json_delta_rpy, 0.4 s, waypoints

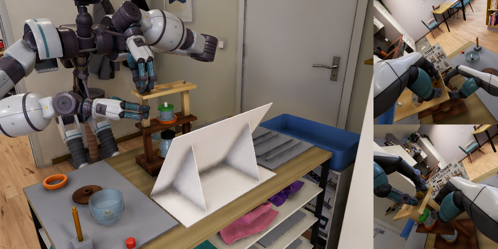R 669 -55 246, 10 96 -25, 100 -10 0, 18, tips 20 39 153, 28 77 154, 5 78 154. L 670 -48 326, -1 -1 -100, -100 5 1, 26, tips 21 -33 153, 34 -79 154, 9 -78 154. Base. Camera 1549 -568 588, -72 58 -38, 64 77 -3

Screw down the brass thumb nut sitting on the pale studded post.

{"right": {"position": {"x": 0.2, "y": 0.0, "z": -1.4}, "rotation": {"roll": -0.2, "pitch": 0.1, "yaw": -0.1}, "grip": 0.02, "thumb": {"thumb_x": 3.5, "thumb_y": 34.8, "thumb_z": -13.9}, "index": {"index_x": 1.8, "index_y": -26.7, "index_z": -11.5}, "middle": {"middle_x": 0.6, "middle_y": -7.4, "middle_z": -2.9}}, "left": {"position": {"x": 1.0, "y": 1.7, "z": -0.9}, "rotation": {"roll": 0.5, "pitch": -0.1, "yaw": -40.5}, "grip": 0.04, "thumb": {"thumb_x": 3.5, "thumb_y": -37.2, "thumb_z": -13.4}, "index": {"index_x": -2.8, "index_y": 15.6, "index_z": -5.9}, "middle": {"middle_x": -1.4, "middle_y": 16.0, "middle_z": -7.3}}}
